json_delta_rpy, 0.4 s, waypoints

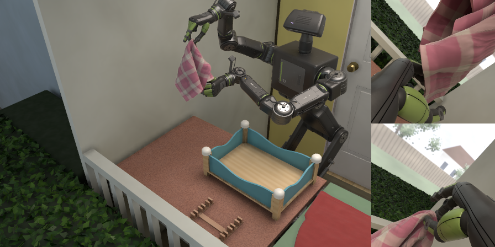R 630 -99 667, 53 -1 -85, 85 -2 53, 13, tips 21 43 122, 24 94 127, 5 48 126, -10 43 56, -22 42 51. L 589 -147 417, 76 -65 -7, -65 -76 0, 35, tips 15 -21 124, 24 -71 125, 6 -71 125, -10 -40 66, -21 -39 59. Base. Camera 1439 1123 1281, -42 -70 -58, -83 56 -6

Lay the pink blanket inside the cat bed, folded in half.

{"right": {"position": {"x": 0.0, "y": -0.2, "z": 0.0}, "rotation": {"roll": -0.1, "pitch": 0.0, "yaw": 0.0}, "grip": 0.00, "thumb": {"thumb_x": -3.5, "thumb_y": 7.1, "thumb_z": -2.8}, "index": {"index_x": 0.1, "index_y": -0.1, "index_z": 0.0}, "middle": {"middle_x": -0.6, "middle_y": -9.0, "middle_z": -6.0}, "ring": {"ring_x": -0.1, "ring_y": 0.2, "ring_z": 0.0}, "little": {"little_x": 0.4, "little_y": 0.0, "little_z": -0.1}}, "left": {"position": {"x": 0.1, "y": -0.8, "z": -0.1}, "grip": 0.23, "thumb": {"thumb_x": 0.0, "thumb_y": -4.1, "thumb_z": 0.0}, "index": {"index_x": 0.0, "index_y": 8.4, "index_z": 0.0}, "middle": {"middle_x": 0.0, "middle_y": 8.4, "middle_z": 0.0}, "ring": {"ring_x": 0.0, "ring_y": -0.1, "ring_z": -0.1}, "little": {"little_x": 1.0, "little_y": 0.0, "little_z": 0.1}}, "base": {"forward": 0.5, "left": -0.1, "turn_left": 0.0}}
